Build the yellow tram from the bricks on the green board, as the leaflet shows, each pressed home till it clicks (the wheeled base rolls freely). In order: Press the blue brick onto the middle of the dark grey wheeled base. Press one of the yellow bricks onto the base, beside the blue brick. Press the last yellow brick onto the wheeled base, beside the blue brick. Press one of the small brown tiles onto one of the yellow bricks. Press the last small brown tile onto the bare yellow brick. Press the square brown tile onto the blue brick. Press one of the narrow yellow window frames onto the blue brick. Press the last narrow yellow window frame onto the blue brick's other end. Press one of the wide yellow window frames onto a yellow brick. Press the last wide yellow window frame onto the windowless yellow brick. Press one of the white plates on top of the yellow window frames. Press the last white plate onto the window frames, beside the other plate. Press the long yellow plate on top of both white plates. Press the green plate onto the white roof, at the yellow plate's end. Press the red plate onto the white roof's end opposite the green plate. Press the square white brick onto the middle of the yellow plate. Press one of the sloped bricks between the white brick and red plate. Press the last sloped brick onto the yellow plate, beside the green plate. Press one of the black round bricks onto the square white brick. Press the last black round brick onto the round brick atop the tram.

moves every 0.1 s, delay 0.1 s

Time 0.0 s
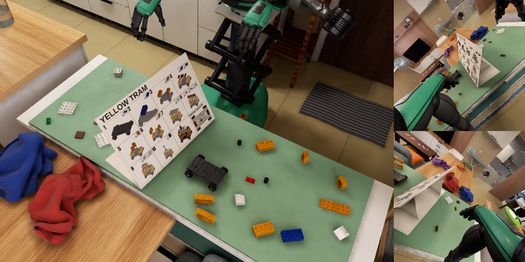C552 R456675512500600500436500424096t515488623i521606624m504606625r487607622l472604602e450658608 L543673494501600500565499576096t515512623i521394624m504394625r488393622l472396602e630671519

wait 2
R501500500499501498500
R503501499498501495500
R505503499496502492500e496503504
R507503499495504489500e495503506
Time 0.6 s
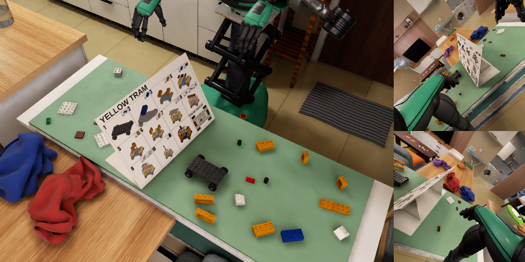C552 R457676511507600497434502425096t515488623i521606624m504606625r487607622l472604602e450659608 L543673494501600500565499576096t515512623i521394624m504394625r488393622l472396602e630671519

R509502499493505485500e493504509 L500499501
R511501499492506481500e492506510
R513500499492507478500e492508510
R514499500492509474500e491509512
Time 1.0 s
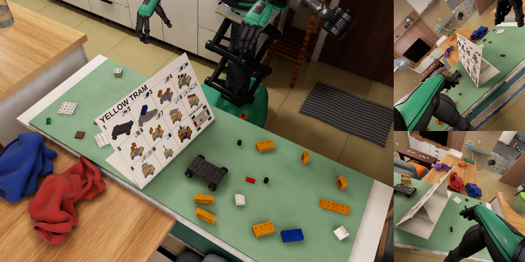C552 R463677510532594485430513430096t515488623i521606624m504606625r487607622l472604602e447661612 L543673494501600500565499576096t515512623i521394624m504394625r488393622l472396602e630671519

R515496501492511470500e490509514
R516492502492512467500e490510515
R515487504493513464500e489511519
R513483506494515460500e489511520
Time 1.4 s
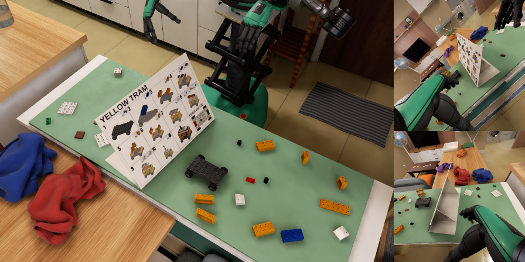C552 R471673510567566467431540440096t515488623i521606624m504606625r487607622l472604602e442666619 L543673494501600500565499576096t515512623i521394624m504394625r488393622l472396602e630671519

R511479508496516456500e489512522
R507475510499516453500e490512523
R502471512501516450500e491512525
R497468514503517447500e491511528
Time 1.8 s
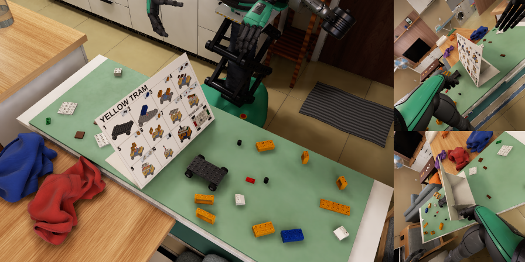C552 R475660513583511446460579454096t515488623i521606624m504606625r487607622l472604602e438671629 L543673494501600501565499576096t515512623i521394624m504394625r488393622l472396602e630671519

R492467517506516444500e492512529
R486468520509514441500e493512531
R481468521511513439500e495511532
R476472523513511438500e497511531
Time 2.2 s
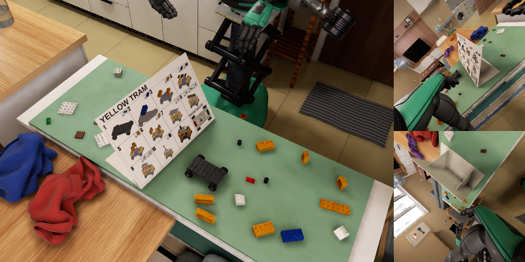C552 R469644520552457426528590468096t515488623i521606624m504606625r487607622l472604602e435675642 L543673494501600501565499576096t515512623i521394624m504394625r488393622l472396602e629672519

R473475524514509436500e498509533
R470480525515507435500e499507534
R469485526515504434500e501506535
R468488526515502432500
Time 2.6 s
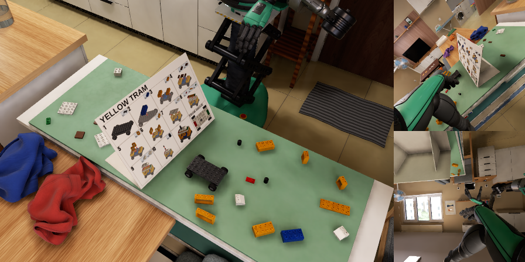C552 R454635530495454411591535477096t515488623i521606624m504606625r487607622l472604602e434678657 L543673494501600501565499576096t515512623i521394624m504394625r488393622l472396602e630671519

R468493526515502430500
R467498526513502429500
R465504525511503429500
R463510523509505432500
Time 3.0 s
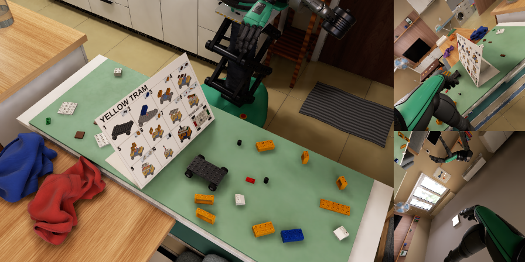C552 R438636541465499406577442471096t515488623i521606624m504606625r487607622l472604602e437677672 L543673494501600501565499576096t515512623i521394624m504394625r488393622l472396602e630671519

R462517520508509437500
R460525518508514445500
R459533517510518455500e506503515
R461541517513520466500e504508507
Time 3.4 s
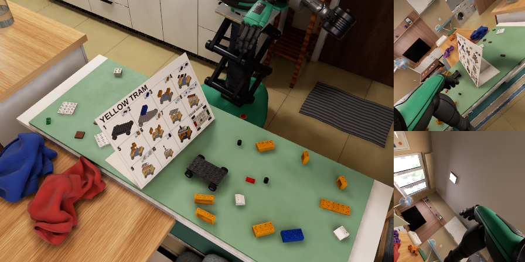C552 R420648550465542416503411454096t515488623i521606624m504606625r487607622l472604602e440677681 L543673494501600500565499576096t515512623i521394624m504394625r488393622l472396602e630671519

R466547518517519475500e503510504
R471550520520517481500e502512500
R478550522523513485500e501514498
R485551525524509487500e502515498
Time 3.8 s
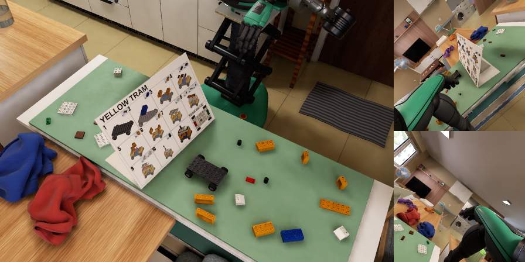C552 R408670559466574442464433435096t515488623i521606624m504606625r487607622l472604602e441682682 L543673494501600500565499576096t515512623i521394624m504394625r488393622l472396602e630671519

R491549527523506487500e503515500
R497544528522503488500e503513500
R502541528521500488500e503513500
R505535527519498489500e504512501
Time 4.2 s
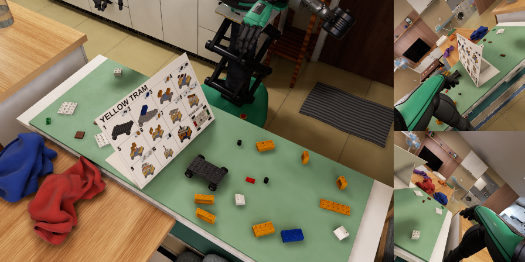C552 R407691572479594471451465420096t515488623i521606624m504606625r487607622l472604602e442687683 L543673494501600500565499576096t515512623i521394624m504394625r488393622l472396602e629672519

R507530526516497490500e504511501
R509525524514497491500e504510502
R509521521512496492500e503508501
R508515518510496493500e502504500
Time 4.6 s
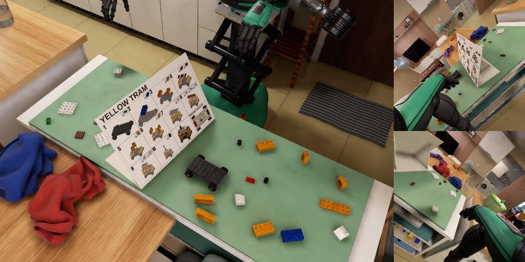C552 R410703583493599491452489413096t515488623i521606624m504606625r487607622l472604602e444691684 L543673494501600500565499576096t515512623i521394624m504394625r488393622l472396602e629671519

R507512514508497494500e502504500
R505507510505498496500e501503500
R503504506503499498500e501502500
R501502503502499499500
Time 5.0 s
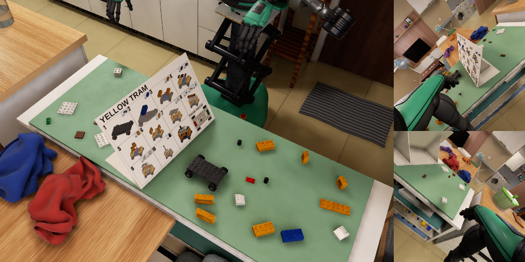C552 R413707588500600500455499411096t515488623i521606624m504606625r487607622l472604602e445693684 L543673494501600501565499576096t515512623i521394624m504394625r488393622l472396602e629671519

hold
hold
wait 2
Li501500500r500505501
Lm501500500r500528499l501515506
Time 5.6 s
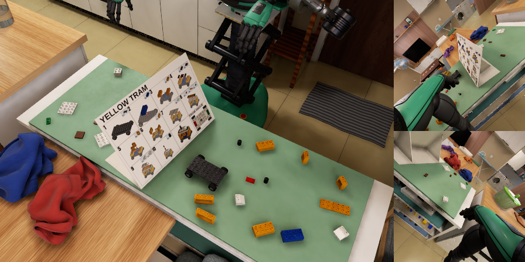C552 R413707588500600500455500410096t515488623i521606624m504606625r487607622l472604602e445693684 L543673494501600500565499576096t515512623i521394624m504394625r488394622l472396602e630671519

Li502500500m502500500r501560478l505546502
Lr502559452l507563478
Lr503536447l506548454
Lr502509466l503521458
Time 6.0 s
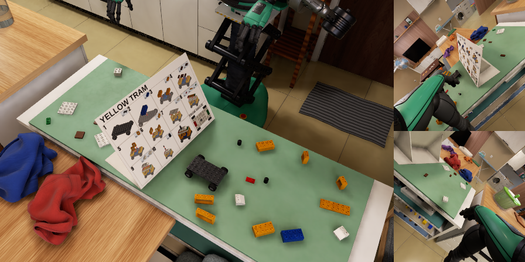C552 R413707588500600500455500410096t515488623i521606624m504606625r487607622l472604602e445693684 L543673494501600500565499576096t515512623i523394624m506394625r490460579l478460584e630671519

Ll500501478
Lr500499497l500498494
Ll500499497 B501501500
Lr500500499l501500498 B504504501
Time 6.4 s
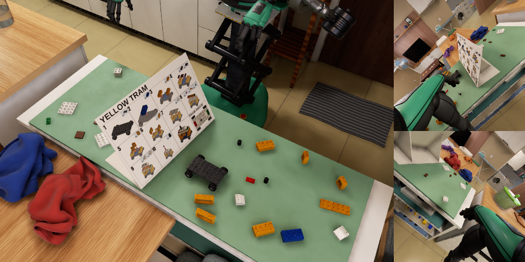C552 R413707588500600500455500410096t515488623i521606624m504606625r487607622l472604602e445693684 L543673494501600500565499576096t515512623i523394624m506394625r490460567l478461561e630671519

B509509503
Ll501500499 B515515505
B520520507
B525525508
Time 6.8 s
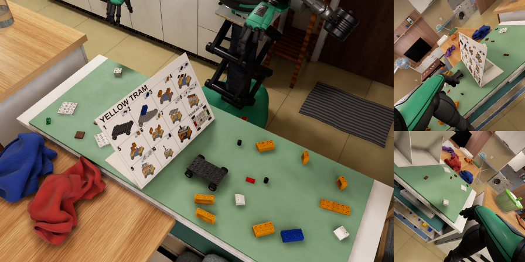C552 R414707579500600500457500410096t515488623i521606624m504606625r487607622l472604602e445693674 L545673486501600500564499577096t515512623i523394624m506394625r490460566l479461560e632671511

B529529509
B533533510
B536536512
B539539513
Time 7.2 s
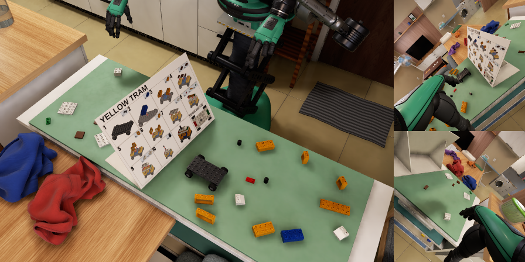C552 R417707554500600500459500409096t515488623i521606624m504606625r487607622l472604602e445693651 L551673466501600500562499579096t515512623i523394624m506394625r490460566l479461560e637671494

B540541513
B541542513
B542543514
B542542514
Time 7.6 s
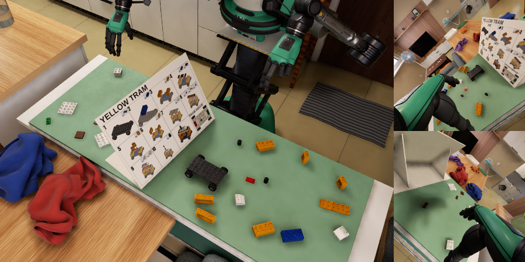C552 R423707523500600500463500407096t515488623i521606624m504606625r487607622l472604602e447693621 L561673440501600500559499581096t515512623i523394624m506394625r490460566l479461560e645671472

B540541513
B538539512
B536536512
B533533511
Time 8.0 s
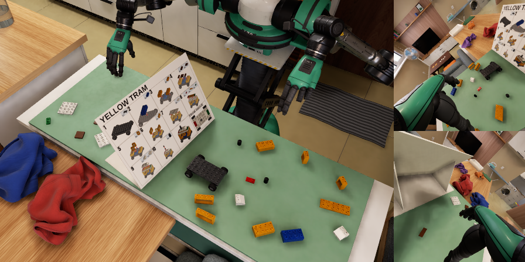C552 R429707494500600501467500406096t515488623i521606624m504606625r487607622l472604602e449693593 L570673416501600501555499583096t515512623i523394624m506394625r490460566l479461560e653671452

B529529509
B525525508
B520520507
B515515505
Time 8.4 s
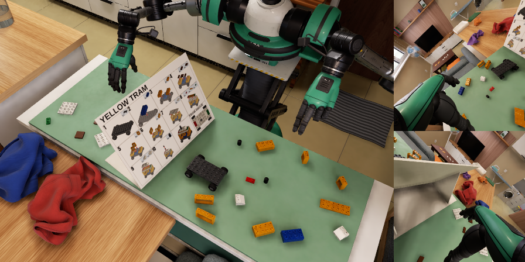C552 R434707475500600501469501405096t515488623i521606624m504606625r487607622l472604602e451693574 L577673401501600501553499585096t515512623i523394624m506394625r490460566l479461560e659671439

B510509503
hold
hold
hold
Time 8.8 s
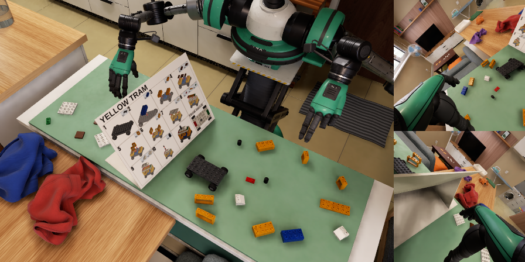C552 R435707471500600501470500405096t515488623i521606624m504606625r487607622l472604602e452693570 L578673398501600501553499585096t515512623i523394624m506394625r490460566l479461560e660671436

hold
hold
hold
hold
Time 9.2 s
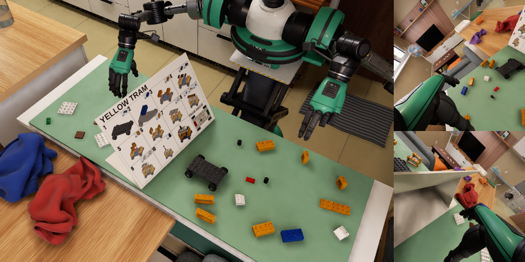C552 R435707471500600500470500405096t515488623i521606624m504606625r487607622l472604602e452693571 L578673398501600501553499585096t515512623i523394624m506394625r490460566l479461560e660671436

hold
L499506494499503499500t500498501i501505501m500502500
L499515486499506498500t500493501i501511501m500508500
L498525477499510498500t500489501i500513501m500512500
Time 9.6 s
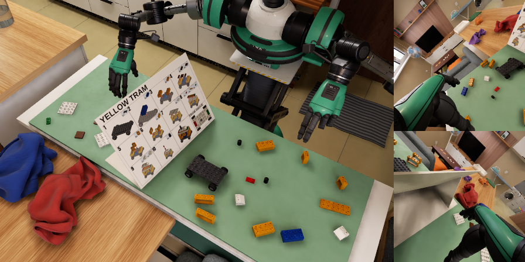C552 R435707471500600500470500405096t515488623i521606624m504606625r487607622l472604602e452693571 L578676395502600500557499582096t515510624i524400625m506396625r490460566l479461560e660672436

L497531471498513498500t500493501i500505500m500512500
L497534468496515497500t500495500i500503500m500505500
L496536467496516497500m501500500
L496537466496516497500t500488501i500506500m500504500r500500499l500500499
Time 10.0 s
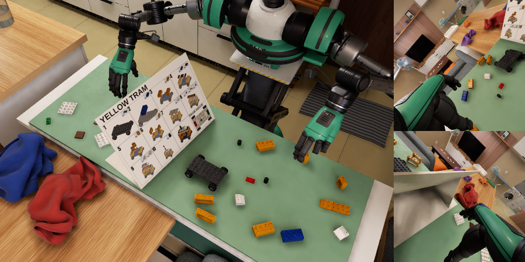C552 R435707471500600500470500405096t515488623i521606624m504606625r487607622l472604602e452693571 L576690382506600495573499568079t515501624i524407626m506406625r490460566l479461560e660675437

L496537465496516497500t500498500i500501500m500502500r500499500l500501500
L496537465495516498500t500491501i500504501m500505500r500500499l500500499
L496537465495516499500t500503499i500498500m500499500r500500501l500500501
L497538465495516498500
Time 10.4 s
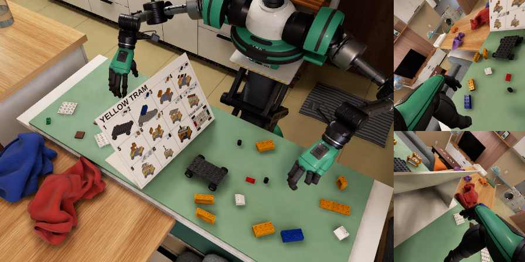C552 R435707471500600500470500405096t515488623i521606624m504606625r487607622l472604602e452693571 L575707367507599488587500549069t515494625i524411626m506410625r490460566l479461559e656681434

L497538466495516498500
L497538466495516499500
L497538468495516499500l500500499
L497536472495515499500
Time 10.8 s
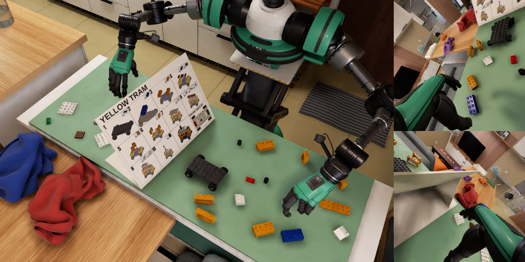C552 R435707471500600500470500405096t515488623i521606624m504606625r487607622l472604602e452693571 L574723352506598480596500527075t515498624i524408626m506408625r490460566l478461560e646689430

L498533478496513500500
L499527487497508500500e488506497
L500519495
L500509499499501500500
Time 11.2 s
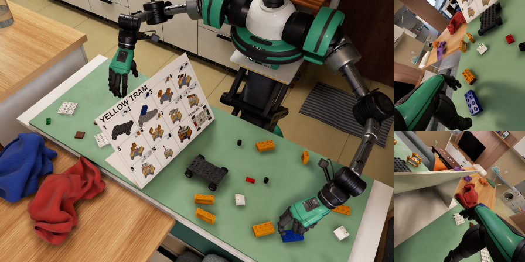C552 R435707471500600500470500405096t515488623i521606624m504606625r487607622l472604602e452693571 L573735345503597476599500515075t515498624i524408626m506408625r490460566l478461559e640692428

L500503500
hold
hold
hold
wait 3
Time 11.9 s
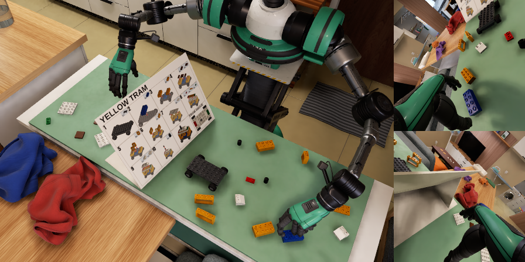C552 R435707471500600500470500405096t515488623i521606624m504606625r487607622l472604602e452693571 L573736345503597476599500514075t515498624i524408626m506408625r490460566l478461559e640692428

L500499500
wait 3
L499507500499502500500
L498514500499504500500
L499518500
